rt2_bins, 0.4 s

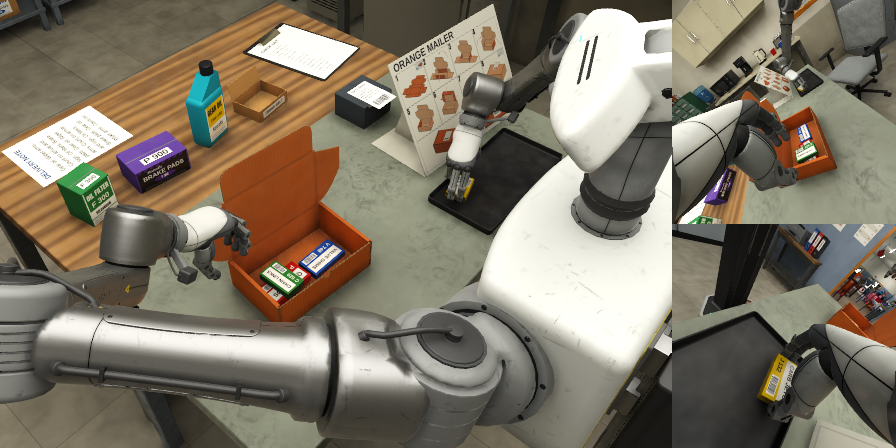R 482 -532 29, 0 0 -100, -26 97 0, 69, tips 12 7 134, 26 93 136, 7 93 136, -11 46 61. L 564 121 267, 2 -17 -99, -10 98 -17, 44, tips 14 -21 134, 25 -81 135, 6 -81 135, -11 -81 131. Base. Camera -33 510 1087, 46 -51 -73, -75 -66 -1

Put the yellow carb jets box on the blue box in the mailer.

0 130 135 186 128 127 119 120 128 128 128 128 128 128 128 128 128 128 128 128 128 128 128 128 128 128 145 128 128 128 128 128 128 128 128 128 128 128 128 128 128 128
